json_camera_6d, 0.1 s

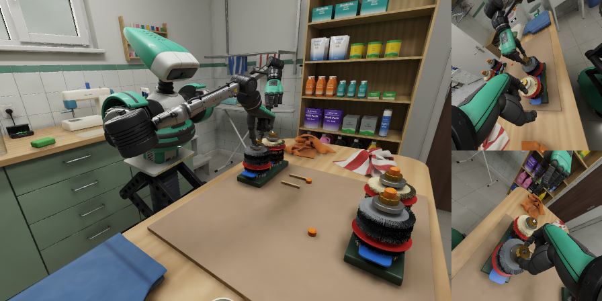R 113 -43 787, 4 94 35, 63 -30 72, 17, tips 15 24 124, 15 68 125, 7 45 63, -10 42 56, -22 42 51. L 187 -168 962, 3 94 35, 23 -35 91, 28, tips 15 -17 124, 15 -76 125, 6 -44 74, -10 -41 66, -22 -39 60. Base. Camera 413, -3 -94 -35
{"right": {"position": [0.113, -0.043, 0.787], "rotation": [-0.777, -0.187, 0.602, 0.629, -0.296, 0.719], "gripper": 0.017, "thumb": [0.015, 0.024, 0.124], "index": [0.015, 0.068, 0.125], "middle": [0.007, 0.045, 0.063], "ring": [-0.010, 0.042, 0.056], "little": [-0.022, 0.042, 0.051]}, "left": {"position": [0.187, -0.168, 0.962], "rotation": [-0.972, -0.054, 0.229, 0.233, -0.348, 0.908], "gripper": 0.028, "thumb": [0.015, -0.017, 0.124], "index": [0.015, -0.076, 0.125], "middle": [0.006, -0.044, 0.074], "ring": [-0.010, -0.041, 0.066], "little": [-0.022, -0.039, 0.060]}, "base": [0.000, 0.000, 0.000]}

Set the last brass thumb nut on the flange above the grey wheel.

{"right": {"position": [0.114, -0.042, 0.787], "rotation": [-0.754, -0.197, 0.627, 0.655, -0.289, 0.698], "gripper": 0.001, "thumb": [0.016, 0.041, 0.120], "index": [0.017, 0.052, 0.121], "middle": [0.007, 0.045, 0.062], "ring": [-0.010, 0.042, 0.056], "little": [-0.022, 0.042, 0.051]}, "left": {"position": [0.188, -0.168, 0.962], "rotation": [-0.972, -0.055, 0.228, 0.233, -0.348, 0.908], "gripper": 0.028, "thumb": [0.015, -0.017, 0.124], "index": [0.015, -0.076, 0.125], "middle": [0.006, -0.044, 0.073], "ring": [-0.010, -0.041, 0.066], "little": [-0.021, -0.039, 0.060]}, "base": [0.000, 0.000, 0.000]}
